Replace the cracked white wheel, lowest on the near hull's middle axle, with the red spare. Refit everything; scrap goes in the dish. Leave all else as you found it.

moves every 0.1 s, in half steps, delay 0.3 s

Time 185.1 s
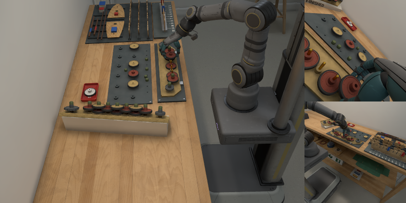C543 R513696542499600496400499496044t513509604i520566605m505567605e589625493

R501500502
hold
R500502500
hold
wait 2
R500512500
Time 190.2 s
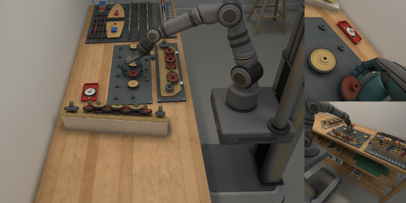C543 R469706522500600500400500496055t512506604i520573605m505573605e567631513

Rt500499500i500498500m500500499
Rt501506500i499499500m500498499
Rt500512499i499498500m500497499
Rt501516499i499495500m500495500
R500498500t500514499
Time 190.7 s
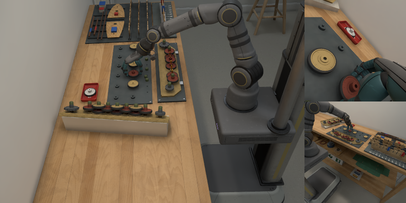C543 R469706522500600500400500496048t513507604i521568605m505569605e567631513

R500490500i500493499m500493499
R504482502
R528466502
R558458503
R590456504
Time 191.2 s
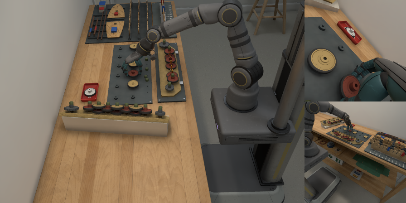C543 R470706522500600500400500496045t512510605i520568605m505569605e568631512

R609460504
R620466505
R623470505
R623476505
R617482504
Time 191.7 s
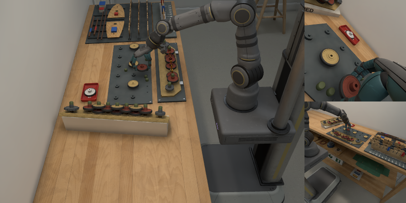C543 R483698522500600500400500496045t512510605i521568605m505568605e579626503

R596494501
R572504501
R541508502
hold
hold
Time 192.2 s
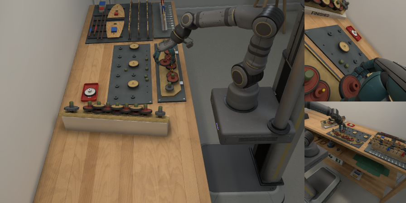C543 R508693524499600500400499496045t512510605i521567605m505568605e595626482

hold
hold
hold
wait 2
R498500501
hold
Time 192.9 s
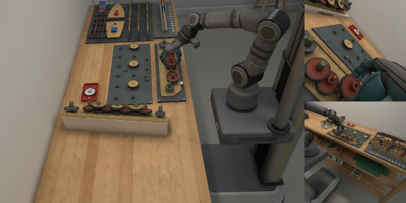C543 R513694524500600500400500496045t512510605i521567605m505568605e597627479

hold
R498506501
R500510503
R500512503
R498512501
R500510500
R499510498
Rt502513498
hold
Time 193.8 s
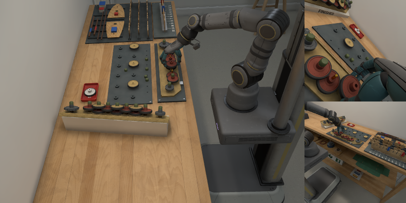C543 R513696524500600500400500496045t512510605i521567605m505568605e597627480

R498500501
hold
hold
R498514501
R498526501
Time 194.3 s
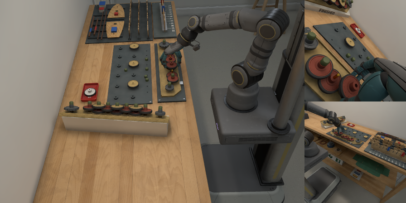C543 R513697524500600500400500496045t513510604i521568605m505568605e597627480

R498532501
R500526500t500510499i499495499m500495499
R500516500t500503500i500498500m500498500
R498508501t500499500i500501500m500501500
Rt500499500m500502500
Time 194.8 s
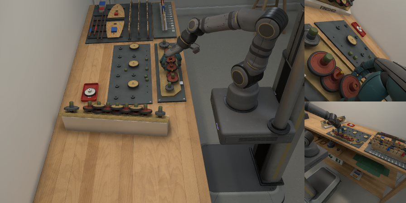C543 R513702524500600500400500496045t513510604i521568605m505568605e596626482

Rt500498500i500502500m500502500
Rt500498500i500503500m500503500
R500500500t500495500i500506500m500505500
Rt500496500m500504500
hold
Rt500499500i499501500
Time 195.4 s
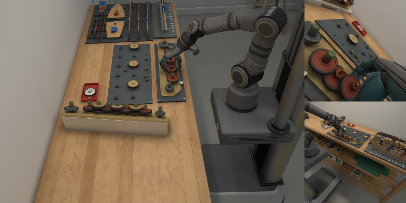C543 R513703524500600500400500496050t513507604i521570605m505571605e596626483

R498496501t500499500i499501500m500501500
R497480500
R489462496m500501500e500504482
R459456483
R427460468
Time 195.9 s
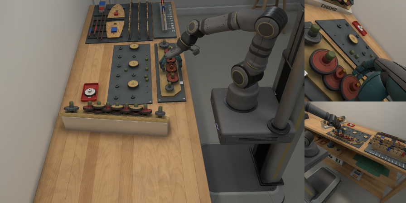C543 R513702524500600500400500496059t513503604i520575605m505575605e596626482

R398476456
R386492448
R381506444500500500500
R379516443
R381522444
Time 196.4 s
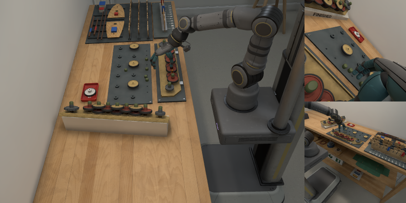C543 R499695517501600500400501496060t513503604i520575605m505575605e590625486

R386526448498500504500
R407530456
R433532468
R462524483
hold
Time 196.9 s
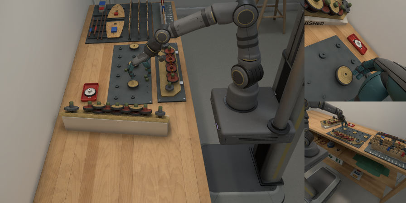C543 R475699505501600500400501497060t513503604i520575605m505575605e575627506

R494504500
hold
hold
R500510500
R500518500
R500522500
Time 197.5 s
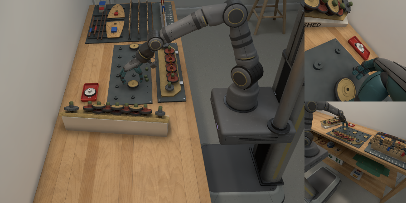C543 R470703503500600500400500497060t513503604i520575605m505575605e570629509

R500518500
R500512500
hold
hold
Rt500504500i500496500m500497500
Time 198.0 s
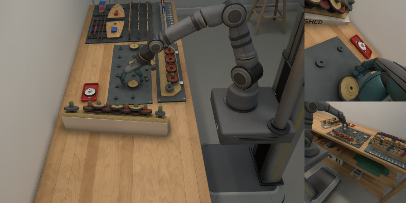C543 R470706503500600500400500497060t513503604i520575605m505575605e569630509

Rt500506500i500494500m500495500
Rt500506500
Rt500505500i500494500m500495500
Rt500505500i500495500m500495500
Rt499500500i500495500m500495500
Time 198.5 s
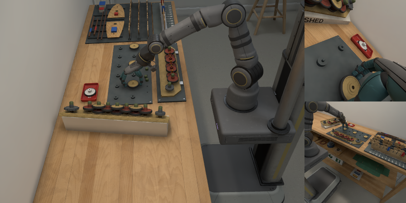C543 R470706503500600500400500497052t513506604i520571605m505572605e568630509

Ri500501500m500498500
Rt500505500i500499500
Rt501512499i500497500m500498499
Rt502516499i500494500m500495499
R501498502t501513499
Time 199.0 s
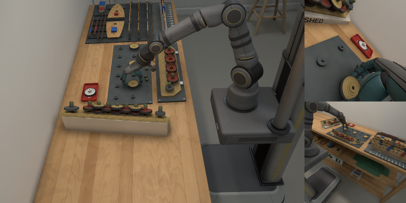C543 R470706503500600500400500497048t512507604i520568605m505568605e568630509

R500490500t501513499i499493499m500493499
R504480502
R528466508
R558456518
R590454525
R610462529500500497500
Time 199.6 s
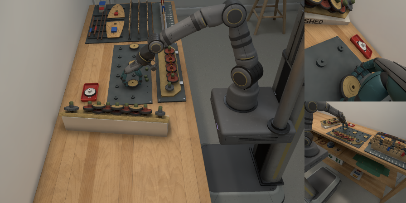C543 R471704503500600500400500496045t513510605i520567605m505568605e571629508

R620470531
R621472533
R620474531498500501500
R616478530
R597492524
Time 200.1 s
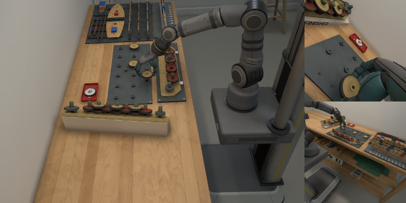C543 R489697508501600500400501497045t513510605i520567605m505568605e585625491

R571502518
R542508512e516510476
hold
hold
hold
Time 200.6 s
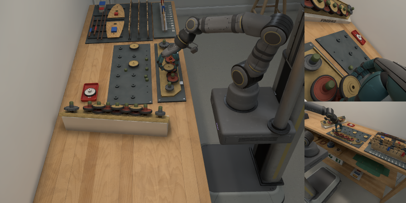C543 R512694515499600500400499497045t513510605i520567605m505568605e600630474

hold
R498506501
R500510500
R500512500
R500512500
R498510501
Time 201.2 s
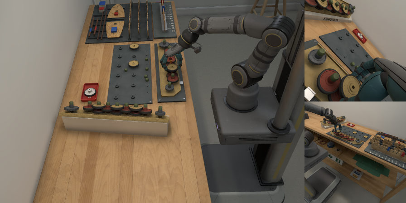C543 R514694515500600500400500497045t513510605i520567605m505568605e600630473

R498510501
hold
hold
hold
hold
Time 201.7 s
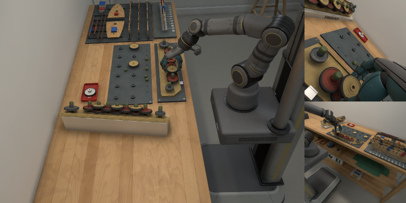C543 R514697515500600500400500497045t513510605i520567605m505568605e600629474

R498512501
R498522501t500510499i500495500m500495499
R498522501t500503500i500498500m500498500
Rt500499500i500501500m500501500
Rt500499500i500501500m500501500
Rt500498500i500502500m500502500
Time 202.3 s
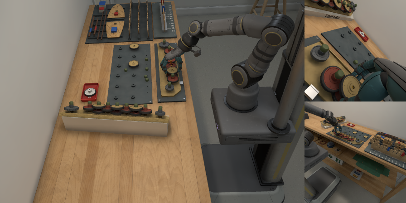C543 R514699515500600500400500497045t513510605i520567605m505568605e600629474

Rt500498500i500503500m500503500
Rt500495500i500506500m500506500
Rt500496500m500505500
hold
Rt500499500
R498496501t500499500i500502500m500501500
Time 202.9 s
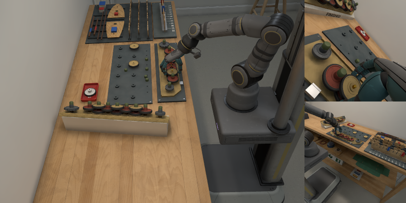C543 R514701515500600500400500497052t513506605i520571605m505572606e599629475

R497480503
R488462508
R457458527
R421468547
R395486565
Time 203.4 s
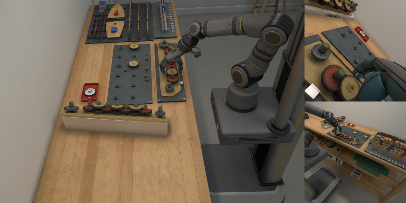C543 R513699515500600500400500497060t513503605i520576605m505575605e599629475

R384500571
R380510572
R380518572
R381526571
R386532567
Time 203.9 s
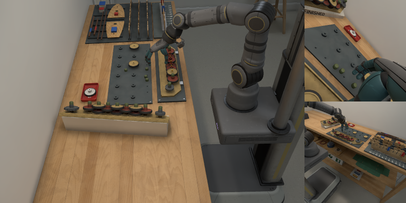C543 R495694526501600499400501497060t513503605i520576605m505575605e588625490

R407538554
R433540539
R463528521
R482514510
hold
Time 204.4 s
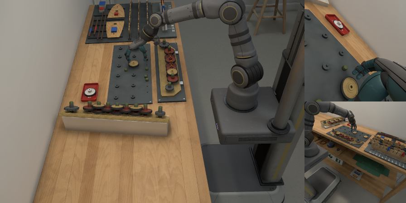C543 R471701540501600499400501497060t513503605i520576605m505575605e568633519

hold
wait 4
R500498497
hold
hold
hold
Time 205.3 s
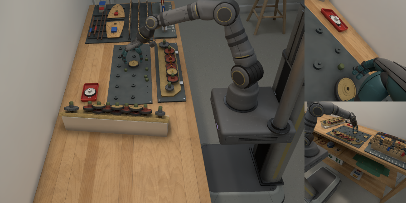C543 R469703541500600500400500497060t513503605i520576605m505575605e566634520

hold
R498510501
R498518501
R498522501
R500518500
hold
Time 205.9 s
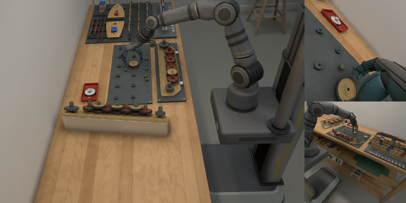C543 R469703541500600500400500497060t513503605i520576605m505575605e565634520

hold
R500502500
Rt500502500i500497500m500497500
Rt500505500i500495500m500495500
hold
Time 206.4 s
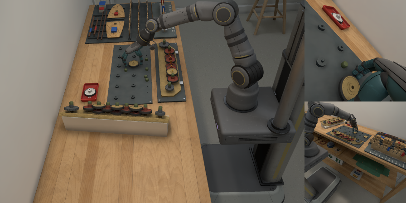C543 R469706541500600500400500497060t513503605i520576605m505575605e565635521

Rt500504500i500495500m500495500
Rt500504500i500495500m500495500
Rt500504500i500495500m500495500
Rt500499500i500495500m500499500
Rt500501500i499500500
Rt500506500i499498500m500497499
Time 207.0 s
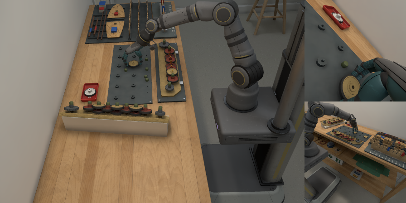C543 R469706541500600500400500497049t513508605i520569605m505569606e565635521

Rt500512499i499497499m500495498
R498498501t500514499i500495500m500493499
R500490500m500494499
R504480499t501513499i500493500m500493499
R529466494i499493499
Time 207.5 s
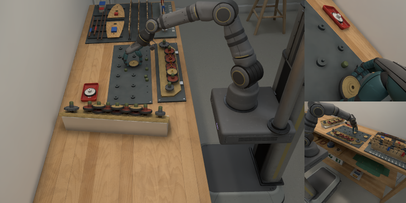C543 R469706541500600500400500497046t513509605i520567605m505568605e565635521

R557456490
R589454484
R609458480
R621466478
R625472477
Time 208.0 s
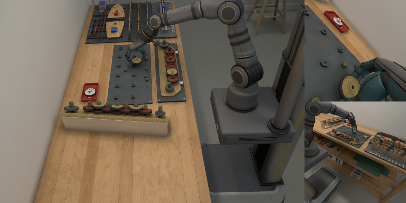C543 R477699539500600500400500497045t513509605i520567605m505567605e573630515

R624478475
R619484476e545502374
R598494479
R572504485
R540506492
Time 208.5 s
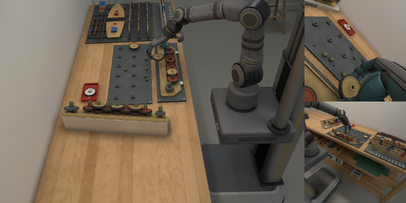C543 R503693535500600500400500497045t513509605i520567605m505567605e587625490

R519504497
R506502500
hold
hold
hold
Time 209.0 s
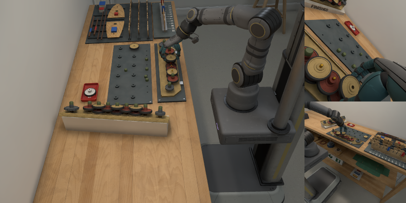C543 R513694533500600500400500497045t513509605i520567605m505567605e590626482

hold
hold
R498500501
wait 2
R498506501
R498512501
R498514501
R498512501
R498510501
R498508501
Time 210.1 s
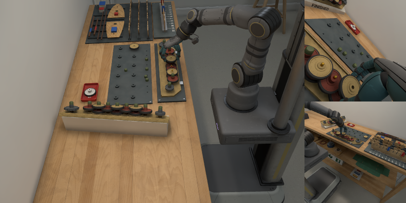C543 R513696533500600500400500497045t513509605i520567605m505567605e590626482

R498506501
hold
hold
hold
R500512500
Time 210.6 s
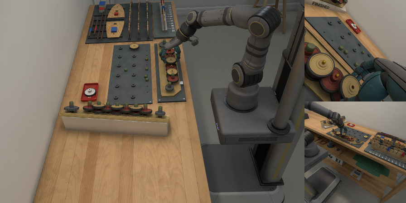C543 R513697533500600500400500497045t513509605i520567605m505567605e590626483

R500522500t500510499i500495499m500495499
R498522501t500503500i500498500m500498500
R498512501t500499500i500501500m500501500
Rt500499500
Rt500498500i500502500m500502500
Rt500498500i500503500m500503500
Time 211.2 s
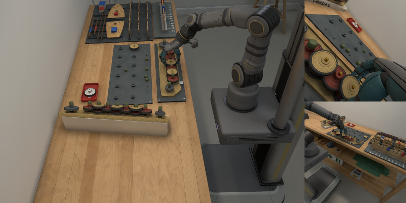C543 R513700533500600500400500497047t513508605i520567605m505568606e589626485

Rt500495500i500507500m500506500
Rt500497500i500506500
hold
hold
R498496501i500501500m500501500
R495478504
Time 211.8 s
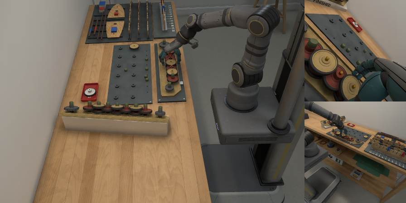C543 R513700533500600500400500497058t513503605i520574605m506574605e590626485

R488460510
R463456537
R437464565
R415478589
R406492599
R402502603
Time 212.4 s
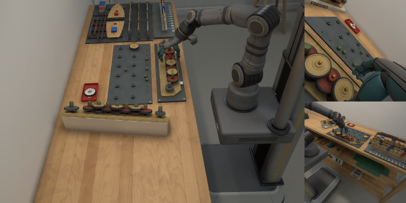C543 R509695536500600500400500497059t513503605i520575605m506575605e587625490

R399510603501500502500
R399516603
R400522602
R403530599
R409536594
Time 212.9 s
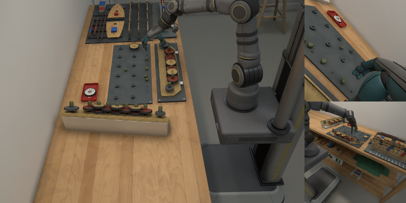C543 R491693555501600499400501496059t513503605i520575605m506575605e578628514

R425540575
R446540554
R471528530
hold
hold
